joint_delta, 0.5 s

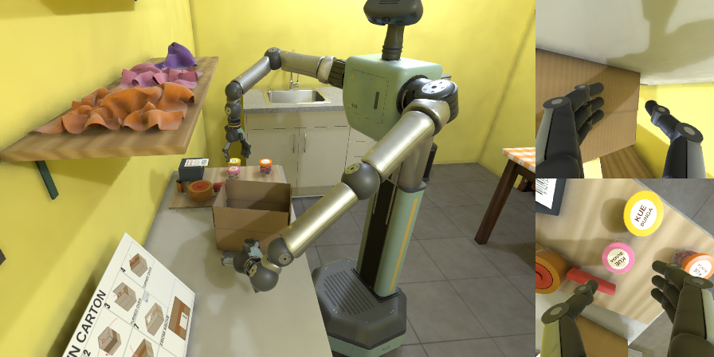R joints 106 61 -126 96 -67 6 -72, 509 -421 147, 0 1 -100, -96 -27 -1, 78, tips 0 -48 145, 23 47 146, 0 47 147, -23 47 146. L joints 64 18 -106 19 -19 74 -48, 682 134 76, 4 -91 -42, 100 4 0, 59, tips 0 39 145, 23 -38 147, 0 -38 147, -23 -38 147. Torso joints 831. Base. Camera 870 862 786, -33 -80 -50, -92 38 -1

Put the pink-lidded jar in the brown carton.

R468482492450533500447499t500500500i500500500m500499500r500500500 L500500500501499499499501t500500500i500500500m500500500r500500500 B500500500
